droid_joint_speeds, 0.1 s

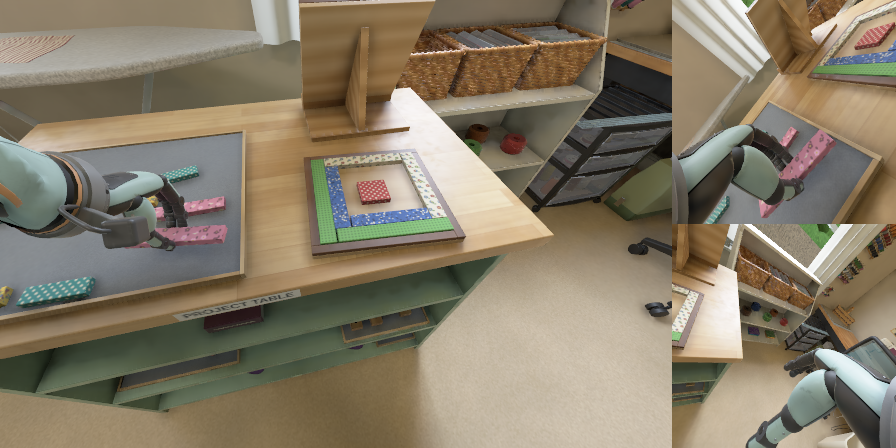R joints 152 114 -70 133 -138 150 -158, 405 -334 985, -1 10 -99, 82 -56 -7, 81, tips 13 -10 103, 18 89 104, 3 90 105. L joints 128 92 -81 138 103 -95 110, 523 208 838, 2 1 -100, -100 -5 -2, 20, tips 13 -22 104, 18 -55 105, 3 -55 105. Torso joints 36. Base. Camera 324 0 1092, 64 0 -77, 0 -100 0

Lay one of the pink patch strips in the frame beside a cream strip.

[0.00, 0.00, 0.01, 0.00, 0.00, 0.01, 0.00, 0.00, 0.000, 0.000, 0.000, 0.000, 0.000, 0.000, 0.000, 0.000, 0.000, -0.16, -0.53, 0.22, -0.35, -0.35, 0.49, -0.86, 0.93, 0.000, 0.000, 0.000, 0.000, 0.000, 0.000, 0.000, 0.000, 0.000, 0.000, 0.000, 0.000, 0.00]
